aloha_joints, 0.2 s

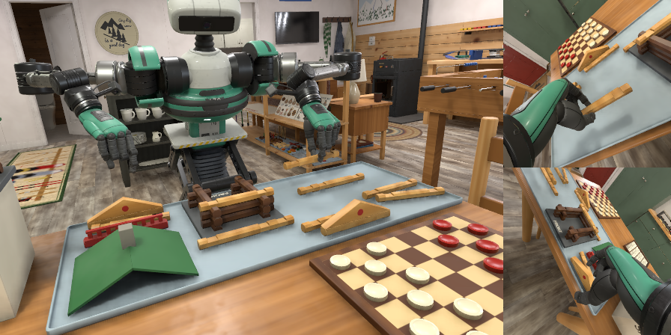R joints 89 105 -74 129 101 -52 -12, 424 -325 120, 0 0 -100, 82 57 0, 41, tips 15 8 124, 15 85 125, 6 44 74, -10 40 66, -21 39 59. L joints 102 58 -91 124 52 -73 72, 528 148 86, 1 -2 -100, -100 0 -1, 5, tips 15 -32 124, 15 -61 126, 7 -44 66, -10 -40 58, -21 -40 53. Torso joints 153. Base. Camera 1216 -326 340, -88 36 -32, 40 91 -6
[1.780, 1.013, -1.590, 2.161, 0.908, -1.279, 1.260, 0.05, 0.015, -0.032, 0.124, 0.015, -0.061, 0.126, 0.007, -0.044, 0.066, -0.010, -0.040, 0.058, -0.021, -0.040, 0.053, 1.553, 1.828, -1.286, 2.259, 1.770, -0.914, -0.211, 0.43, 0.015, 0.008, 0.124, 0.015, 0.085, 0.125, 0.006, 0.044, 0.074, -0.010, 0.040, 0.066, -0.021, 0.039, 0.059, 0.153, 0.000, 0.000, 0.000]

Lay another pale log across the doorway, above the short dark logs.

[1.796, 0.794, -1.579, 2.103, 0.908, -1.376, 1.392, 0.00, 0.016, -0.040, 0.122, 0.017, -0.052, 0.123, 0.007, -0.044, 0.064, -0.010, -0.041, 0.057, -0.021, -0.041, 0.052, 1.555, 1.830, -1.284, 2.259, 1.774, -0.915, -0.213, 0.43, 0.015, 0.008, 0.124, 0.015, 0.085, 0.125, 0.006, 0.044, 0.074, -0.010, 0.040, 0.065, -0.022, 0.039, 0.059, 0.152, 0.000, 0.000, 0.000]
